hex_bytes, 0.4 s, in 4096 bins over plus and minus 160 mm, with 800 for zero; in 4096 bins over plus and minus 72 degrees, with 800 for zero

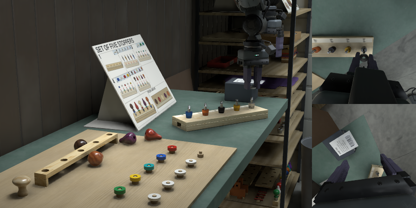R 413 238 1811, 0 100 0, 76 0 -65, 94. L 329 326 1626, 0 100 -1, 96 0 30, 26. Base. Camera 439, 0 23 97, 100 1 0

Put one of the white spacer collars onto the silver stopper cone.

8008008008008008000007FC8028A2800800800FDD800800800
